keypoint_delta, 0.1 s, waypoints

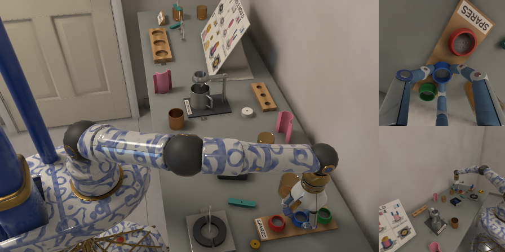R 296 892 562, 0 100 1, -17 -1 98, 36, tips 0 -26 147, 23 14 147, -22 13 148. Base. Camera 1707, -2 68 73, 100 3 0

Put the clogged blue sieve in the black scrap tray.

R499490500499500516505500484t500509496i489493495m511494494 B500500500
